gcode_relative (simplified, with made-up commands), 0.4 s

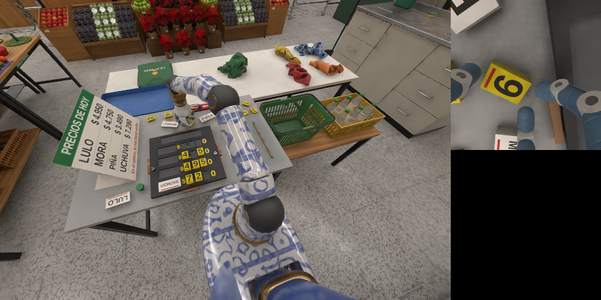R 643 156 28, 0 0 -100, -72 69 0, 47, tips 0 -56 147, 16 10 147, -17 10 147. Base. Camera 7 130 670, 52 -17 -84, -30 -95 0

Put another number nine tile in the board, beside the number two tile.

G91 G1 X-0.3 Y0.4 Z-6.9 A0.0 B0.0 C0.0 S46.7
